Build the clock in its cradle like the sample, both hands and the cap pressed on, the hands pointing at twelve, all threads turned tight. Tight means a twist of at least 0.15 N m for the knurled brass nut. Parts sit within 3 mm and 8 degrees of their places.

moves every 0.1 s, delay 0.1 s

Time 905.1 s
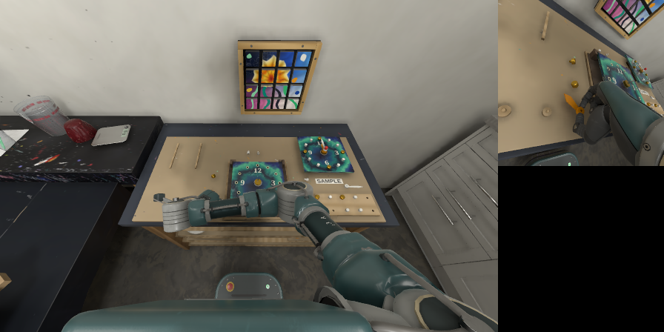C554 R461658316500600500549500587004t518533606i519559608m507545563r490542556l478541551e531609301 E500554

R535479516500516500500e520457532
R543477520499520500500e525452531
R549477522499523500500e531455524
R553479524500525500500e535458518
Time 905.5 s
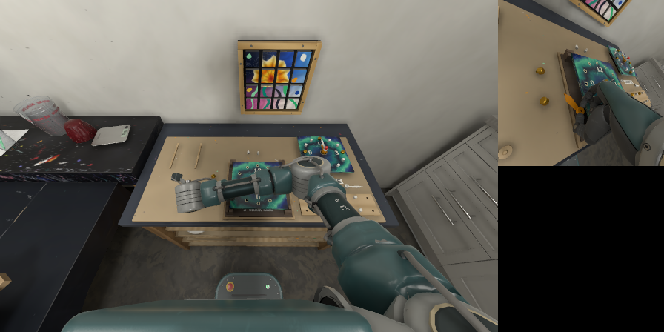C554 R475650323500600500567500574004t518533606i519559608m507545563r490542556l478541551e538596310 E500554

R552482524500524499500e534458514
R549484523499523499500e532458510
R541488520499520499500e525460507
R534494516500517499500e518465505
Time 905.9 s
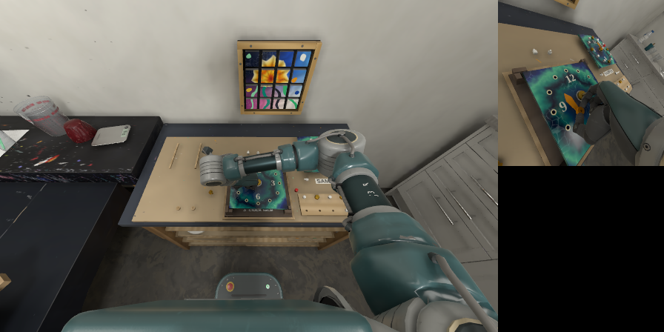C554 R496643333500600500588500548004t518533606i519559608m507545563r490542556l478541551e552579316 E500554

R526498512500512500500e513477502
R518500508500509500500
R511500504
R504501501500502499500
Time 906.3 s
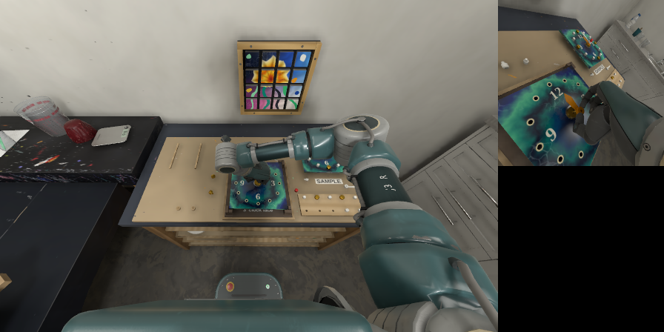C554 R506643338500600500595500532004t518533606i519559608m507545563r490542556l478541551e559569317 E500554

hold
hold
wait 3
R500501498
R500503498
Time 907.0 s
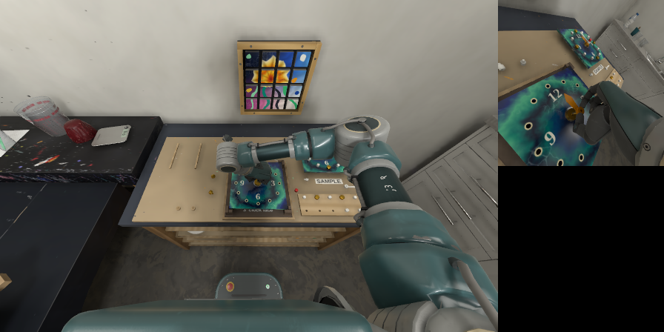C554 R506643338500600500595500532004t518533606i519559608m507545563r490542556l478541551e559569317 E500554

R500504498
R499503499
R499502499
hold
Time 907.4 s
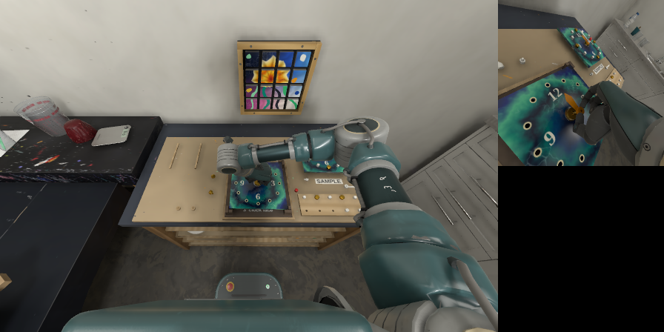C554 R507644338500600500595500532004t518533606i519559608m507545563r490542556l478541551e559570317 E500554

R499501499
hold
hold
Rt501505498i501491495l500501500
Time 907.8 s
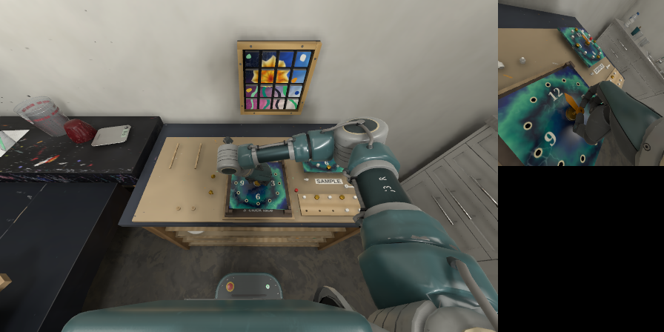C554 R507645338500600500595500532004t518533606i519559608m507545563r490542556l478541551e559570317 E500554

hold
hold
R499501499
R499503499
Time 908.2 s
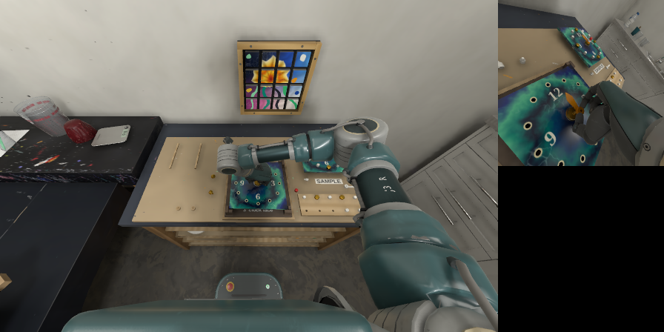C554 R507645338500600500595500532004t518533606i519559608m507545563r490543556l478542551e559570317 E500554

R499505499
R499506499
R499506499
R499506499
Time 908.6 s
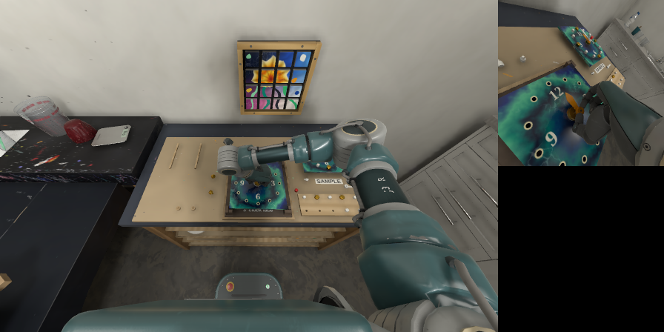C554 R507647338500600500595500532004t518533606i519559608m507545563r490543556l478542551e558572317 E500554

R499505499
R499505499
R499503499
hold
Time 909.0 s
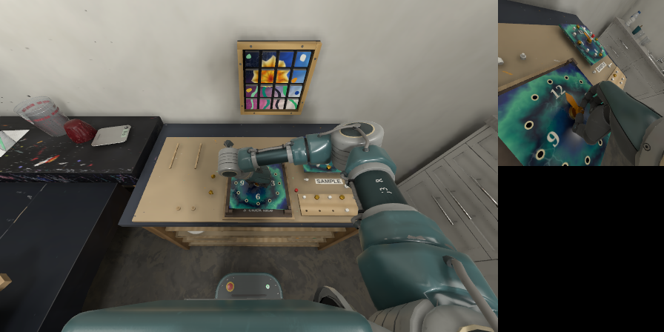C554 R507649338500600500595500532004t518533606i519559608m507545563r490543556l478542551e558573316 E500554

hold
R499500499500498500500
R499500499500495500500
R499500499500494500500
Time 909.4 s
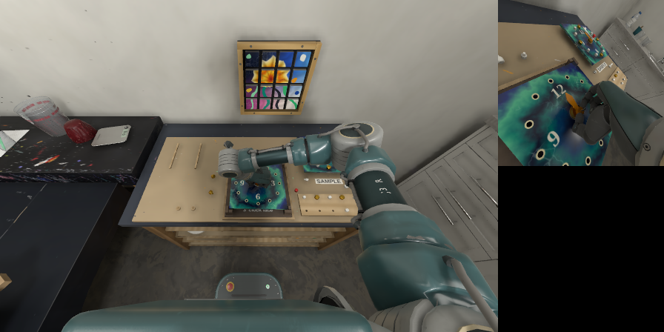C554 R507649338500600500594500534004t518533606i519559608m507545563r490543556l478542551e558573316 E500554

R499500499500495500500
R499499499500497500500
hold
hold
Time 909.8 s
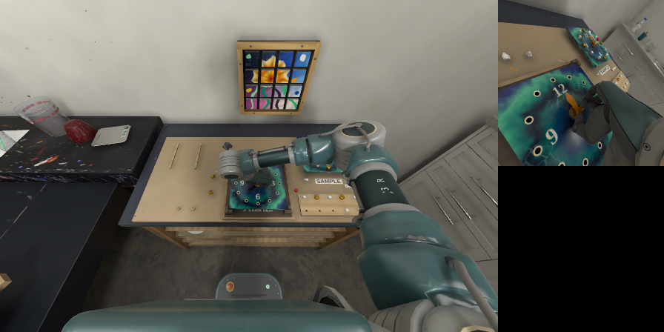C554 R507649338500600500592500540004t519533606i519559608m507545563r490543556l478542551e559572316 E500554

Rt500504498i501493496
R499499499t500501500i500498499
Rt500499500i500501500
Rt500498500i500501500
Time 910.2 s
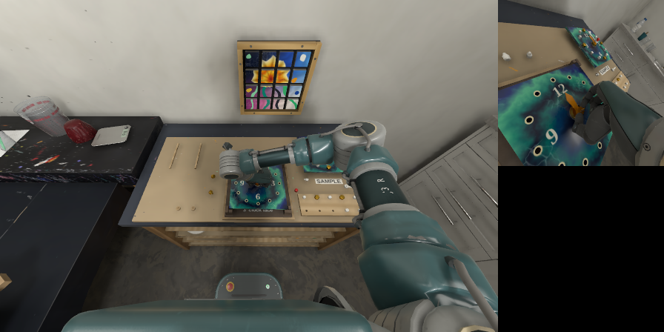C554 R507649338500600500592500540005t519532607i518560608m507545563r490543556l478542551e559572316 E500554

Rt500498500i500502500
Rt500497501i500502500
Rt500498500i500502500
R499499499i500502500m500499504r500498502l500499501
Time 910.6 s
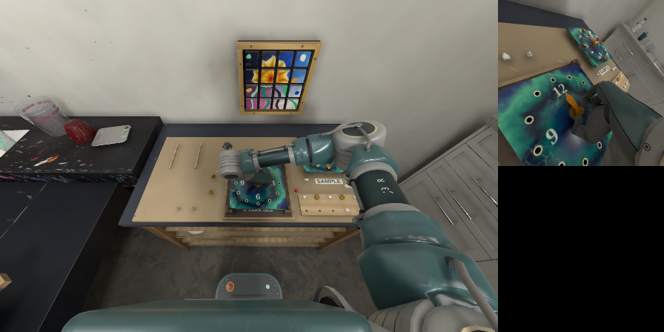C554 R507649338500600500592500540009t519530607i518562608m507545563r490543556l478542551e559572316 E500554

R499496499t499500499m500498507r500498506l501498505
R499494499m500498507r500500505l500499503
R498494500i499501499m500500506r500500503l501499505
R498495501m500501504r500500502l501499504e498494502
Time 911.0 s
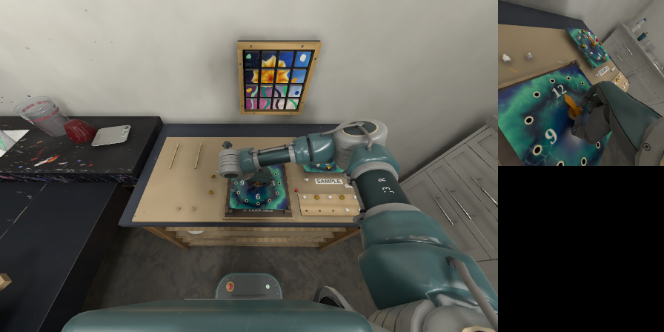C554 R506647338500600500592500539009t518529606i518564608m507543571r490541561l478540555e559571317 E500554

R498496501m500501503r500500502
R498497500r500500502l500500502
Rr500500502l500500501
Rr500500502
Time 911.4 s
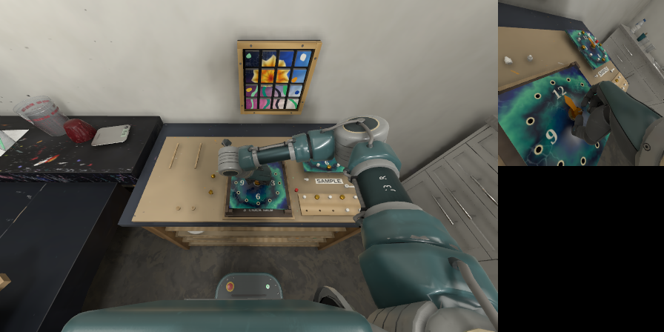C554 R506646339500600500592500540010t518529606i518565607m507544574r490541565l478539559e559569317 E500554

hold
Rr500499501
Rr500499501l500500501
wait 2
R500500499500498500500
R500500499500495500500
R500499499500491500500
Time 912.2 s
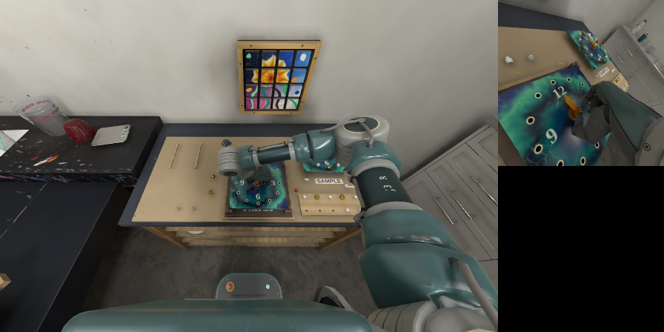C554 R506646339500600500591500541010t518529606i518565607m507544574r490540566l478539560e559569317 E500554

R500499499500487500500
R499499499500485500500
R499500499501484500500
R499499500501484500500
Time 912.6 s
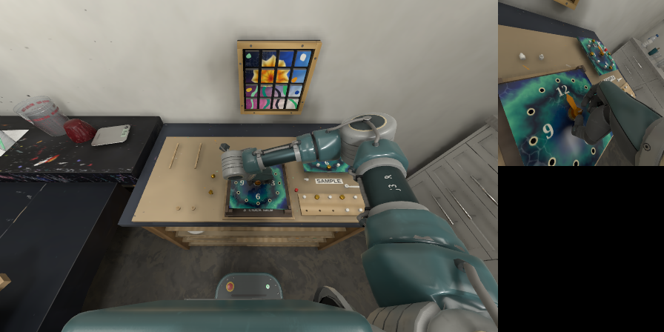C554 R506646339500600500580500559010t518529606i518565607m507544574r490540566l478539560e562567317 E500554

R500500499500485500500e508490499
R499500499500488500500
R499499499500491500500
R499499499500495500500
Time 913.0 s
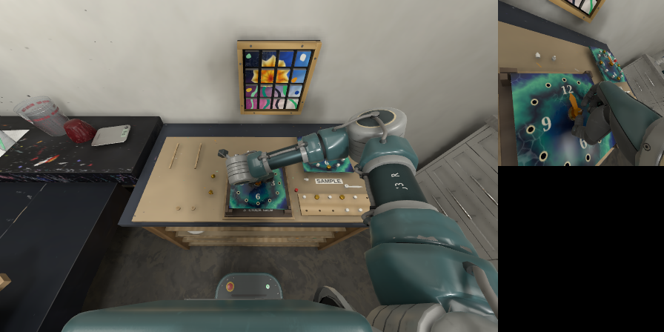C554 R506646339500600500569500572010t518529606i518565607m507544574r490540566l478539560e564564316 E500554

R500499499500498500500
R499500499
hold
hold
hold
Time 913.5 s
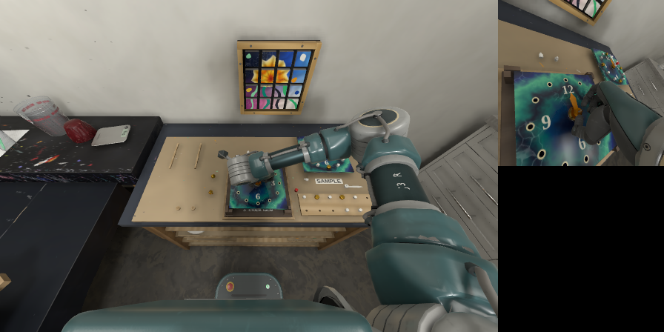C554 R506646339500600500567500574010t518529606i518565607m507544574r490540566l478539560e565564316 E500554

hold
Rt500505500i501495500
hold
Ri501495500
R499500499i500497500
Rt500501500
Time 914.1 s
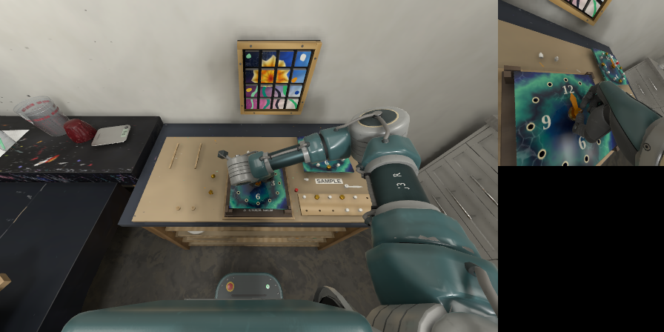C554 R506646339500600500567500574002t518534606i519559608m507544574r490540566l478539560e565564316 E500554

Ri499500500
Rt500501499i500497499r500500499l501500499
Rt500500501i500499500r500501500l501500500
Rt500501499i500498499l500500499
Rt500501501i500501501r500500501l500499500
R499500499
hold
R500501499
R500501499
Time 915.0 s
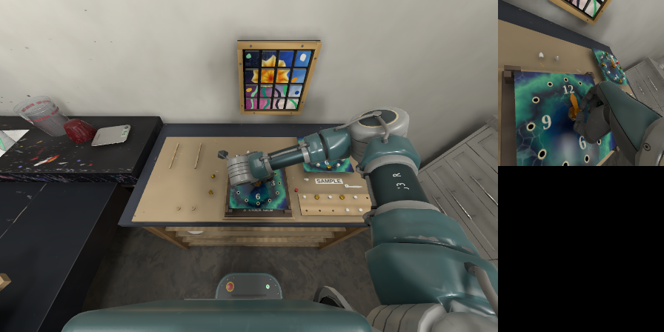C554 R506646339500600500567500574000t518536607i519558608m507544574r490540566l479539560e565564316 E500554

R499502499
R499502499
R499502499
R499502499
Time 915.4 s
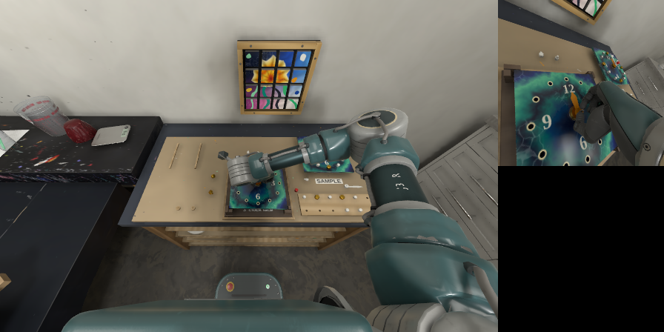C554 R506647339500600500567500574000t518536607i519558608m507544574r490540566l479539560e565565316 E500554

hold
Rt500499500
hold
Rt500499500i499501500
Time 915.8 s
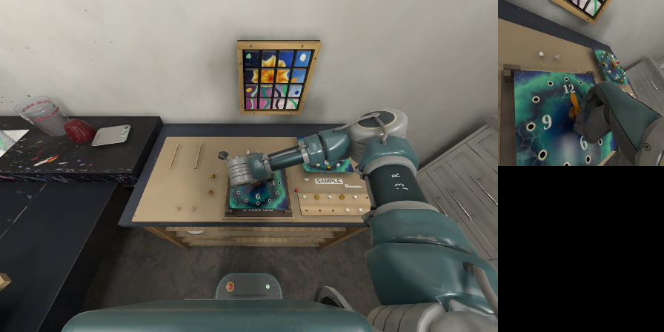C554 R506647339500600500567500574000t518536606i519558608m507544574r490540566l479539560e564565316 E500554

hold
hold
hold
R499500499500501500500i499501501
R499500499500502500500
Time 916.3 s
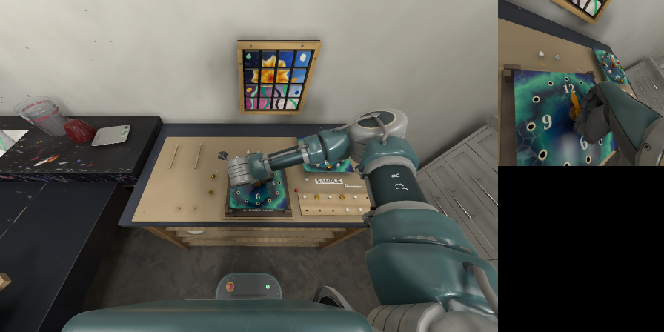C554 R506647339500600500568500574000t518536606i518558607m507544574r490540566l479539560e564565316 E500554

R499501499500503500500
R499501499500503500500i499501501
hold
Rt500499501i499502502
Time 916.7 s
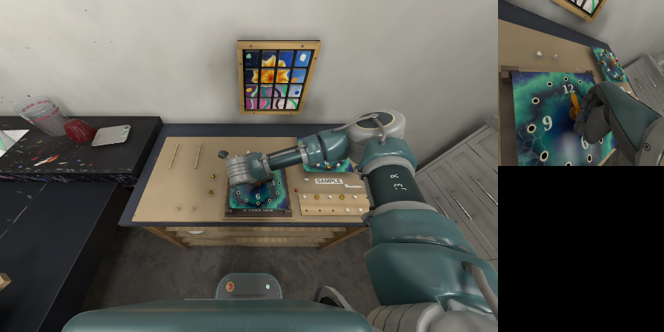C554 R506647339500600500570500571000t517536606i518558607m507544574r490540566l479539560e564566316 E500554

R500502499
hold
R500503499
hold
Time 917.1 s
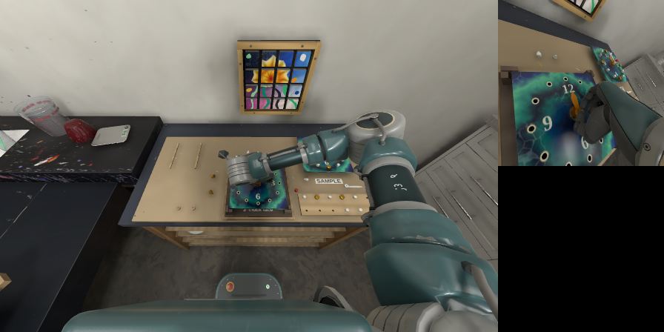C554 R506648339500600500570500571000t518536606i518558607m507544574r490540566l479539560e564566316 E500554

R499504499
Ri499502502
hold
Rt500498502
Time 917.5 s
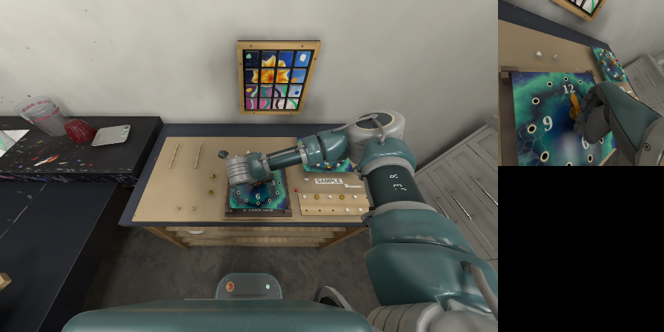C554 R506648339500600500570500571000t517536606i518558607m507544574r490540566l479539560e564566317 E500554

hold
hold
R500503498500501499500
R500503498500502499500
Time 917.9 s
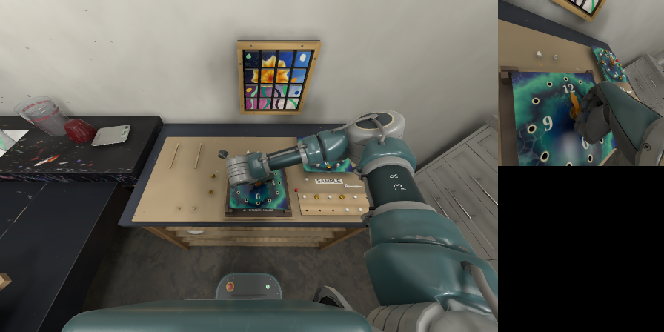C554 R506648339500600500570500571000t517536606i518558607m507544574r490540566l479539560e564566317 E500554

R500504498500503500500i499502503
hold
R500504498499502500500t500498503
R499504498499502500500t500498502
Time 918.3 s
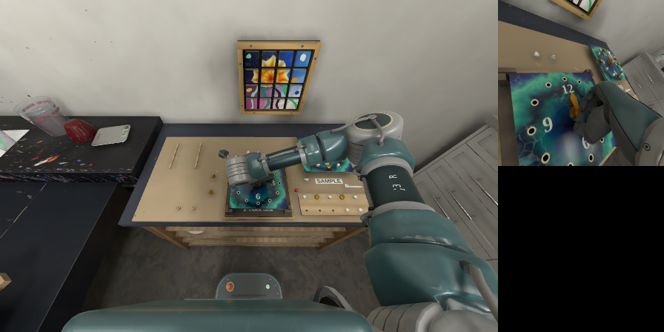C554 R506648339500600501572500569000t517536606i518558608m507544574r490540566l479539560e564566316 E500554

Ri499503502
R499505499
hold
R499506499
Rt501498502i499504503
R499507498
Ri499504503
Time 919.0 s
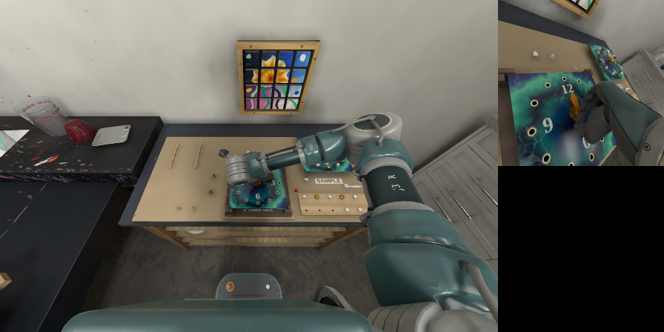C554 R506648339500600500573500568000t517536606i518558607m507544574r490540566l479539560e563567317 E500554

hold
hold
Rt501498502
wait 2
R500502499t502491502i498511503
R500498499t501485502i497518502
R500496499t501485502i497519502
R499492498t499494500i499505499
R499488498t499501499i501496499
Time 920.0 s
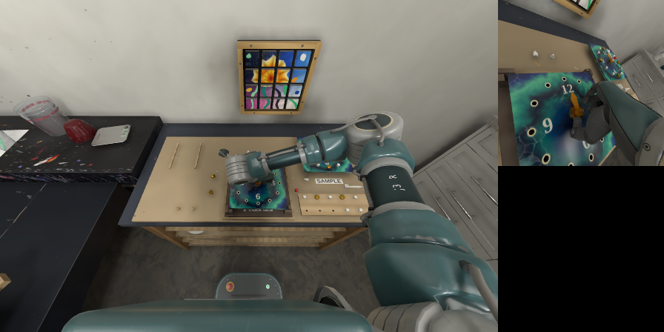C554 R506647339500600500573500568023t518522608i516576609m507544574r490540566l479539560e564566316 E500554

R500486499t499503499i501494499e502491500
R509490500500503500500e508492498
R521497500500506500500i500498499e516494495
R535503499500509500500
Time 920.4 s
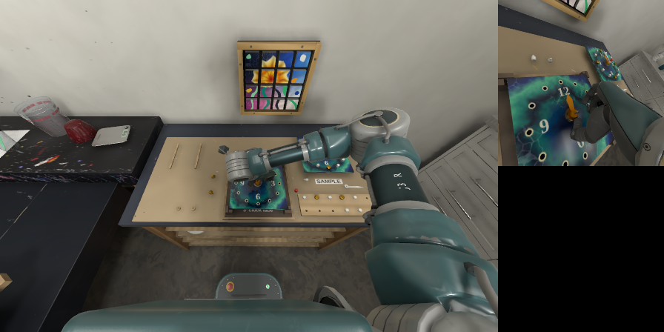C554 R509643339500600500575500566017t517524607i517570608m507544574r490540566l479539560e568564315 E500554

R545505500500511500500
R555508500500514499500
R562510500500516499500e542499477
R566510500500517500500e541497474
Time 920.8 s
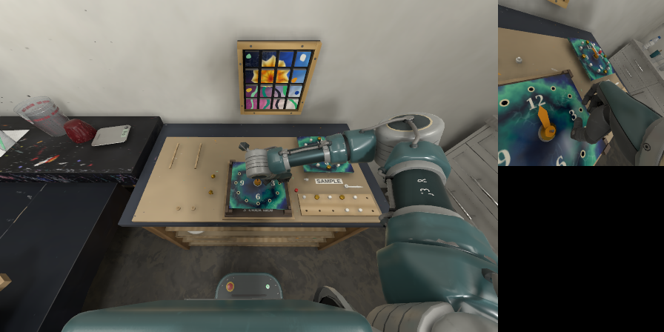C554 R525645339500600500584500555017t517524607i517569608m507544574r490540566l479539560e579564310 E500554

R567509500501518500500e541496471
R568509500500518499500e537499470
R568510501500518499500e533499470
R569510501500518499500e530498470
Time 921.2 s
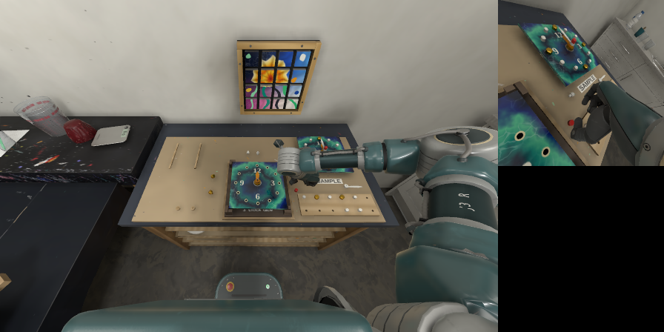C554 R553649340500600500595500532017t517524607i517569608m507544574r490540566l479539560e595562299 E500554

R568510500500517500500e525499472
R565509500500517500500
R561508500500516499500
R552507500501513499500
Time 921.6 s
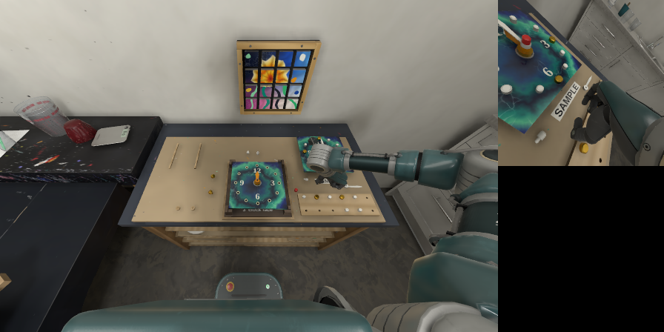C554 R584654340499600499600501505017t517524607i517569608m507544574r490540566l479539560e607562285 E500554

R541505500501510499500
R529503500500508500500e504499494
R519502500500506500500
R510500500
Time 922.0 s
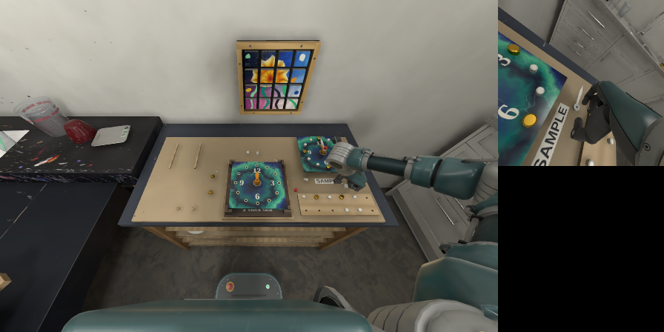C554 R599656341500600500600500492017t517524607i517569608m507544574r490540566l479539560e609563282 E500554

hold
hold
hold
hold
R498504499
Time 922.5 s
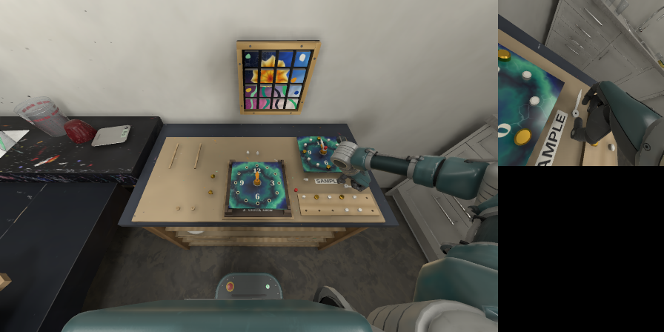C554 R602656341500600500599500489017t517524607i517569608m507544574r490540566l479539560e609563281 E500554

R499509499
R499512499
R499511499
R499509499
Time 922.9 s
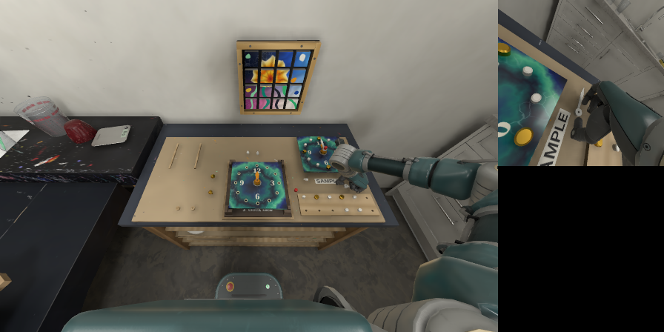C554 R602661341500600500599500489017t517524607i517569608m507544574r490540566l479539560e608565283 E500554

R499506499
R499503499
hold
hold
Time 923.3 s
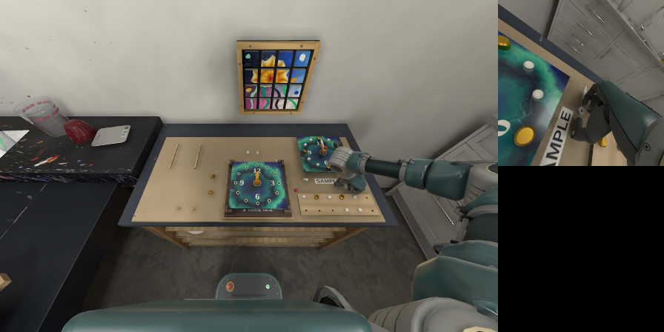C554 R602663341500600500599500489017t517524607i517569607m507544574r490540566l479539560e608566283 E500554

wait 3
R499500499
hold
hold
R499500499
hold
Ri500500501
hold
hold
R499499499
Ri500501501
R500499498
hold
hold
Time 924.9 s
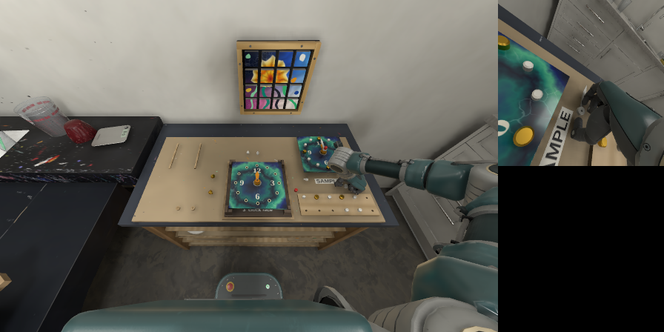C554 R602663340500600500599500489017t517524607i517569608m507544574r490540566l479539560e608566283 E500554

hold
Rt500503499i500497500
Rt500505500i500495500
Rt500505500i500495500
Ri501495500
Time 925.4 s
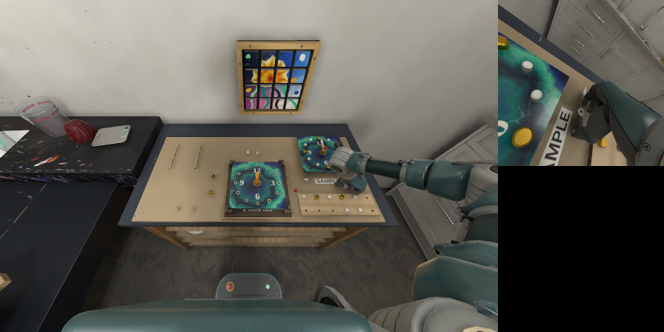C554 R602663340500600500599500490010t517529607i517565608m507544574r490540566l479539560e608566283 E500554

Ri501495500
Rt500502500i500495500
Rt500503500i500495500
Rt500501500i500497500
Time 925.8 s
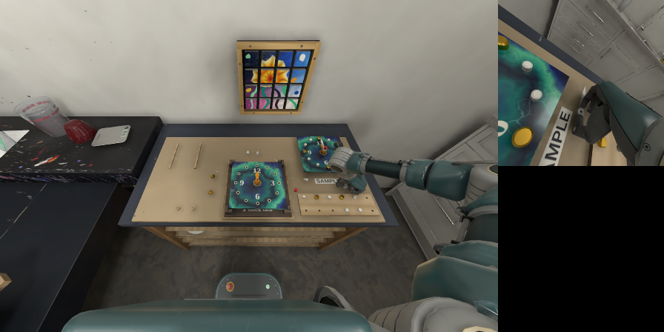C554 R602663340500600500599500489005t517531607i518559608m507544574r490540566l479539560e608566283 E500554

Rt501501498i501498498r500500499l500501500
Rt501504497i501495497m500500497r500500497l500501498
Rt501507496i501493496l501500497
Ri501494497m500500497r500500497l501500497
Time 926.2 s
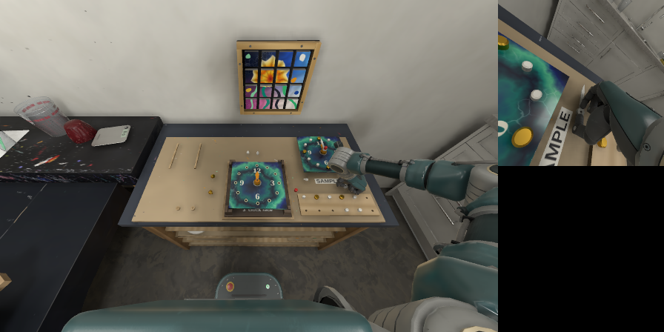C554 R602663340500600500599500489004t518532606i518559608m507544571r490540564l479539558e608566283 E500554

Rt500506497i501493497m500500497r500500497l501501497
Rt500503499i501495498m500500497r500500497l501500498
Rt500502499m500500497r500500497l500500498
Rm500500497r500500497l500500498
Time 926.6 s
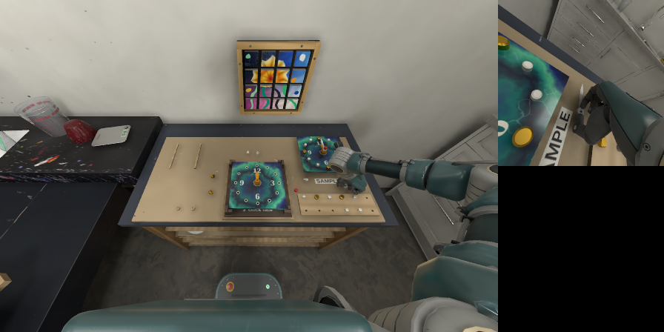C554 R602663341500600500599500490004t518532607i518559608m507544568r490540561l479540555e608566283 E500554

Rm500500497r500501498
Rl500501499
hold
Rr499502499
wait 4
R500499499
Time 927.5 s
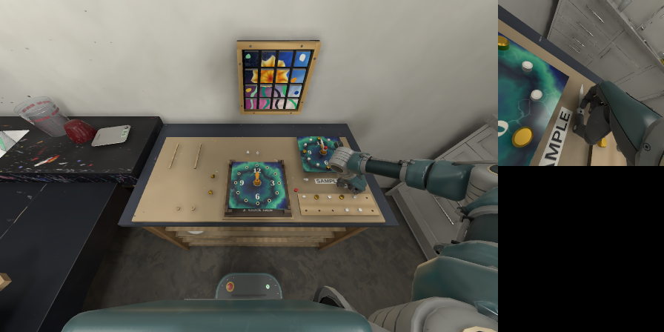C554 R602663341500600500599500489004t518532607i518559608m507544565r490542558l479541553e608566283 E500554

R500498499
R499496499
R498494499
R498492499
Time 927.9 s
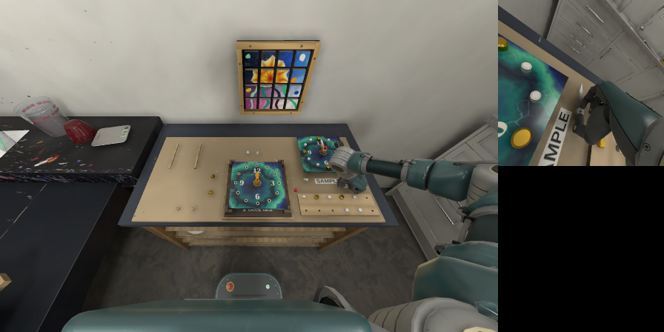C554 R603662340500600500599500489004t518532607i518559608m507544565r490542558l479541553e608565282 E500554

R499493499
R499495499
hold
hold
